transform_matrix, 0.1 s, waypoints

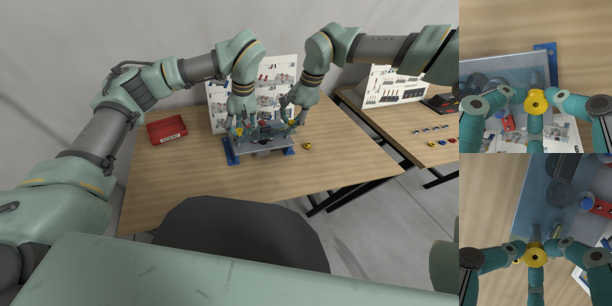R 559 -162 162, 0 0 -100, 99 14 0, 21, tips 0 -20 146, 18 8 145, -14 9 145. L 490 28 161, 0 0 -100, -68 74 0, 21, tips 0 20 146, 16 -9 146, -15 -9 145. Base. Camera 101 9 543, 59 8 -80, 14 -99 0
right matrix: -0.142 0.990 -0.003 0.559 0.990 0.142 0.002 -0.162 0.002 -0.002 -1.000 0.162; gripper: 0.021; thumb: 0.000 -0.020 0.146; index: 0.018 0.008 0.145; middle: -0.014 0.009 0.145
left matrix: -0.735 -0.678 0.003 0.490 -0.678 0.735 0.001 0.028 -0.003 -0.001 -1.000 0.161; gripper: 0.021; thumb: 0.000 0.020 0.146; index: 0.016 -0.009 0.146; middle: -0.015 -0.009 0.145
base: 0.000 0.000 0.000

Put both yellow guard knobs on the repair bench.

right matrix: 0.266 0.964 -0.002 0.553 0.964 -0.266 0.003 -0.193 0.003 -0.003 -1.000 0.168; gripper: 0.006; thumb: 0.000 -0.006 0.139; index: 0.000 -0.003 0.135; middle: 0.000 0.000 0.137
left matrix: -0.828 -0.561 0.002 0.485 -0.561 0.828 0.001 0.067 -0.002 0.000 -1.000 0.167; gripper: 0.006; thumb: 0.000 0.004 0.138; index: -0.002 0.004 0.134; middle: 0.001 0.000 0.136
base: 0.000 0.001 -0.001
